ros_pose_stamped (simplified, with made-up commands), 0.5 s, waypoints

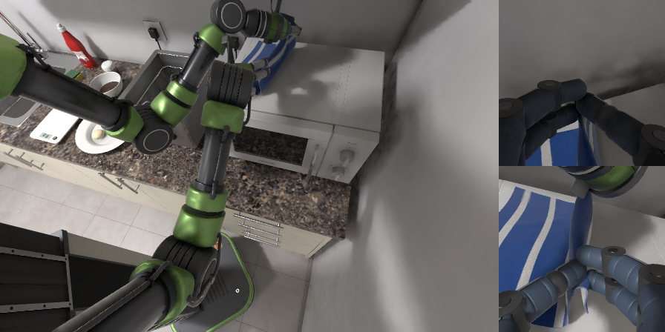R 552 249 1265, 80 44 -40, 59 -70 41, 0, tips 0 -5 144, 12 5 145, -12 7 146. L 721 361 1267, 79 43 -44, 43 -90 -12, 0, tips 0 4 143, 12 -5 145, -12 -8 146. Camera 320 -214 1669, 15 46 -87, 88 -46 -9
right_pose: {position: {x: 0.5522, y: 0.2489, z: 1.2653}, orientation: {x: -0.741, y: -0.388, z: -0.548, w: 0.013}}
right_gripper: {position: 0.0000}
right_thumb: {thumb_x: 0.0000, thumb_y: -0.0050, thumb_z: 0.1436}
right_index: {index_x: 0.0115, index_y: 0.0048, index_z: 0.1450}
right_middle: {middle_x: -0.0115, middle_y: 0.0072, middle_z: 0.1463}
left_pose: {position: {x: 0.7205, y: 0.3611, z: 1.2665}, orientation: {x: -0.833, y: -0.155, z: -0.504, w: 0.167}}
left_gripper: {position: 0.0000}
left_thumb: {thumb_x: 0.0000, thumb_y: 0.0044, thumb_z: 0.1432}
left_index: {index_x: 0.0115, index_y: -0.0052, index_z: 0.1448}
left_middle: {middle_x: -0.0115, middle_y: -0.0082, middle_z: 0.1461}

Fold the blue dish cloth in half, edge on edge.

right_pose: {position: {x: 0.5281, y: 0.2816, z: 1.2542}, orientation: {x: -0.740, y: -0.387, z: -0.550, w: 0.020}}
right_thumb: {thumb_x: 0.0000, thumb_y: -0.0018, thumb_z: 0.1423}
right_index: {index_x: 0.0115, index_y: 0.0038, index_z: 0.1449}
right_middle: {middle_x: -0.0115, middle_y: 0.0022, middle_z: 0.1443}
left_pose: {position: {x: 0.6968, y: 0.3934, z: 1.2560}, orientation: {x: -0.833, y: -0.155, z: -0.504, w: 0.167}}
left_thumb: {thumb_x: 0.0000, thumb_y: 0.0026, thumb_z: 0.1428}
left_index: {index_x: 0.0115, index_y: -0.0036, index_z: 0.1441}
left_middle: {middle_x: -0.0115, middle_y: -0.0052, middle_z: 0.1444}
